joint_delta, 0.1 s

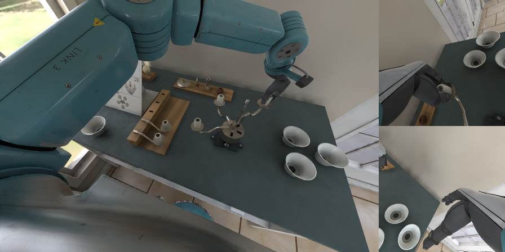R joints 69 49 -9 102 54 -111 16, 539 -401 309, 0 0 -100, 100 0 0, 96, tips 15 -12 123, 21 106 124, 4 106 125. L joints 118 -6 -110 65 96 -51 37, 577 -120 189, -7 6 -100, -80 59 9, 18, tips 15 -30 124, 21 -63 125, 3 -62 125. Torso joints 224. Base. Head 20 56. Camera 170 25 506, 53 20 -83, 35 -94 0

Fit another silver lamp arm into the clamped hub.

Rt500500500 L485508507507477505508485t501485495i499509497m500506498 B500500500
